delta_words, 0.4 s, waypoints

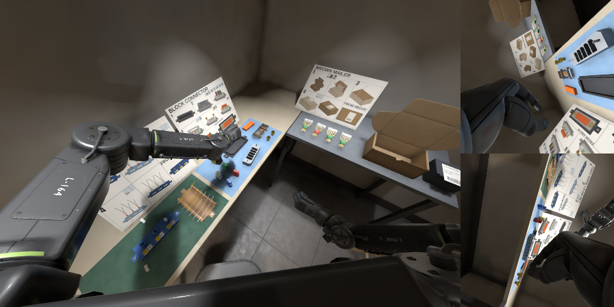R 294 616 270, 17 46 87, -97 -5 22, 0, tips 13 33 104, 14 43 105, 5 37 61, -8 34 54, -18 33 49. L 1 485 516, -24 48 85, -96 4 -29, 8, tips 13 -24 104, 13 -53 105, 5 -37 62, -8 -34 55, -18 -33 50. Base. Camera 694, 0 78 63, 100 0 0

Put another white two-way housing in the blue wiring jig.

R right 2 up 1 near 4 tipaway 0t500501500i500498499m500500501r500500500l501500501 L right 2 up 3 near 4 tipaway 0 open 1t500500500i500500500m500500499r500500500l501500500 B498499501
